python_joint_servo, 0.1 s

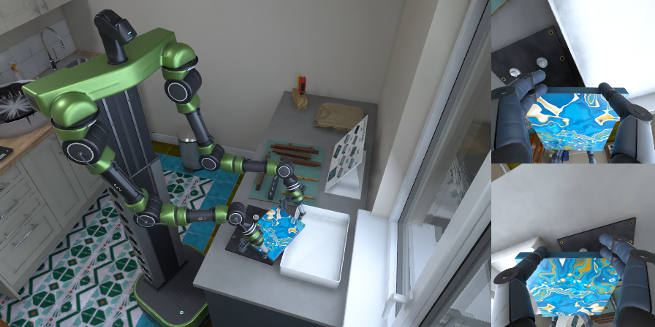R joints -37 14 80 -20 -58 -140, 528 87 145, -1 10 -100, -100 -6 1, 79, tips 0 -48 146, 12 47 147, -12 50 147. L joints 22 7 89 26 -65 146, 545 352 148, -2 -10 -99, 99 -17 0, 79, tips 0 48 146, 12 -49 147, -12 -48 147. Torso joints 799. Base. Camera 1065 -600 1443, -47 57 -67, 79 61 -3
right.servo_j([-0.640, 0.240, 1.393, -0.347, -1.014, -2.435])
right.gripper.move(0.079)
right.move_thumb(0.000, -0.048, 0.146)
right.move_index(0.012, 0.047, 0.147)
right.move_middle(-0.012, 0.050, 0.147)
left.servo_j([0.391, 0.124, 1.555, 0.462, -1.137, 2.540])
left.gripper.move(0.079)
left.move_thumb(0.000, 0.048, 0.146)
left.move_index(0.012, -0.049, 0.147)
left.move_middle(-0.012, -0.048, 0.147)
torso.move(0.799)
base.move(0.000, 0.000, 0.000)

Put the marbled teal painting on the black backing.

right.servo_j([-0.688, 0.209, 1.381, -0.299, -0.953, -2.510])
right.gripper.move(0.066)
right.move_thumb(0.000, -0.042, 0.146)
right.move_index(0.012, 0.043, 0.147)
right.move_middle(-0.012, 0.043, 0.147)
left.servo_j([0.468, -0.019, 1.658, 0.457, -1.095, 2.558])
left.gripper.move(0.082)
left.move_thumb(0.000, 0.049, 0.146)
left.move_middle(-0.012, -0.049, 0.147)
